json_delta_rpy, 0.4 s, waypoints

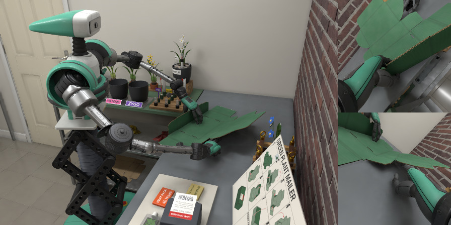R 604 -160 837, 23 31 -92, 52 77 38, 57, tips 33 78 95, 26 147 93, 5 154 102, -9 37 60, -22 37 55. L 532 182 865, 0 1 -100, -77 64 0, 47, tips 22 -47 121, 21 -105 125, 5 -115 124, -13 -107 122, -28 -104 102. Base. Camera 410 -1271 1650, 0 89 -45, 100 -2 -4

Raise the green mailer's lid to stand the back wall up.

{"right": {"position": {"x": 0.4, "y": 1.0, "z": -1.6}, "rotation": {"roll": -0.3, "pitch": 0.4, "yaw": 0.4}, "grip": 0.60, "thumb": {"thumb_x": 0.0, "thumb_y": -0.1, "thumb_z": 0.0}, "index": {"index_x": 8.4, "index_y": 4.1, "index_z": -7.2}, "middle": {"middle_x": -0.1, "middle_y": 0.0, "middle_z": 0.1}, "ring": {"ring_x": 0.0, "ring_y": 0.0, "ring_z": -0.1}, "little": {"little_x": 0.2, "little_y": 0.1, "little_z": 0.0}}, "left": {"position": {"x": -1.6, "y": -0.3, "z": -10.2}, "rotation": {"roll": 1.4, "pitch": 2.4, "yaw": -0.2}, "grip": 0.32, "thumb": {"thumb_x": 2.0, "thumb_y": -17.4, "thumb_z": -7.8}, "index": {"index_x": 0.0, "index_y": -0.3, "index_z": -0.2}, "middle": {"middle_x": -0.5, "middle_y": 8.1, "middle_z": 3.1}, "ring": {"ring_x": 0.1, "ring_y": 0.7, "ring_z": -0.5}, "little": {"little_x": 0.0, "little_y": -0.5, "little_z": 0.1}}, "base": {"forward": 0.2, "left": 0.2, "turn_left": 0.0}}
